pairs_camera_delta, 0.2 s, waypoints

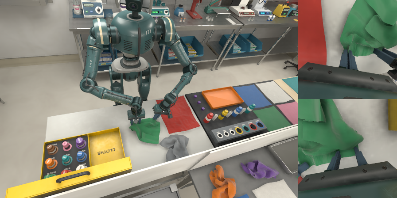R -93 164 1077, -11 68 73, -97 10 -23, 42. L 46 137 1113, -43 67 61, -88 -14 -46, 2. Base. Camera 961, 13 -62 -77

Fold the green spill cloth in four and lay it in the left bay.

R: position x=-1 y=+1 z=+3 rotation rx=+0.1 ry=-0.1 rz=+0.1 grip=+1 | L: position x=+0 y=+1 z=+0 rotation rx=+0.0 ry=-0.1 rz=+0.1 grip=-2 | base forward=+0 left=+0 turn_left=+0.0
